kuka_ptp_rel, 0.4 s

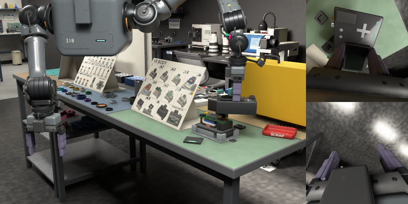R joints 25 -9 -30 83 15 -110 17, 511 -10 957, 0 0 -100, 0 -100 0, 94. L joints 26 131 -72 121 -40 14 0, 146 615 1061, 0 0 -100, 100 -5 0, 53. Torso joints 681. Base. Camera 1501 492 1393, -96 -15 -26, -15 99 -2

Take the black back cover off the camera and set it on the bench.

L: PTP_REL {A1 0.02, A2 -9.99, A3 2.78, A4 -15.73, A5 -5.58, A6 3.37, A7 22.79}
L: GRIP(43.4)
